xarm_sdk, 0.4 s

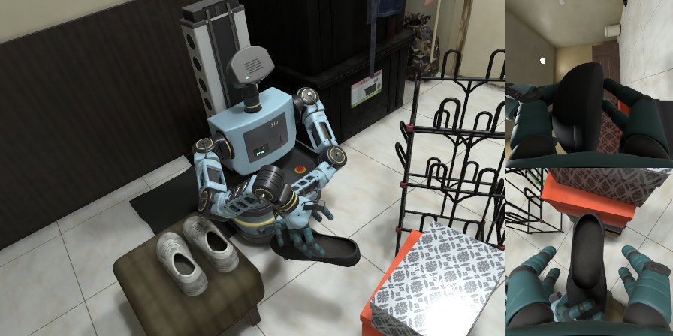R 620 -199 499, 30 38 -87, 54 -82 -17, 91, tips 19 -53 131, 19 54 131, -19 55 132, -19 -53 131. L 546 -251 417, 84 -51 17, 21 2 -98, 37, tips 19 25 130, 19 -28 130, -19 -36 131, -19 25 131. Camera 1122 -607 1260, -70 36 -62, 56 81 -17
right.set_servo_cartesian([620.3, -198.8, 498.9, -168.9, -27.1, 28.0])
right.set_gripper_position(694)
right.move_thumb(18.6, -53.5, 131.3)
right.move_index(18.6, 53.9, 131.3)
right.move_middle(-18.6, 54.8, 131.6)
right.move_ring(-18.6, -53.4, 131.0)
left.set_servo_cartesian([546.1, -250.7, 416.7, -80.0, 7.2, -119.7])
left.set_gripper_position(278)
left.move_thumb(18.6, 25.2, 129.7)
left.move_index(18.6, -27.6, 130.4)
left.move_middle(-18.6, -35.9, 131.1)
left.move_ring(-18.6, 25.3, 130.7)

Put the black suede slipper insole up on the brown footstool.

right.set_servo_cartesian([639.9, -169.9, 438.0, -170.8, -26.6, 29.4])
right.set_gripper_position(598)
right.move_thumb(18.6, -45.7, 131.2)
right.move_index(18.6, 47.6, 131.3)
right.move_middle(-18.6, 49.6, 131.5)
right.move_ring(-18.6, -45.5, 131.0)
left.set_servo_cartesian([546.1, -250.7, 416.9, -80.0, 7.4, -119.7])
left.set_gripper_position(162)
left.move_thumb(18.6, 9.9, 125.5)
left.move_index(18.6, 4.2, 118.4)
left.move_middle(-18.6, -9.0, 125.1)
left.move_ring(-18.6, -8.3, 115.1)
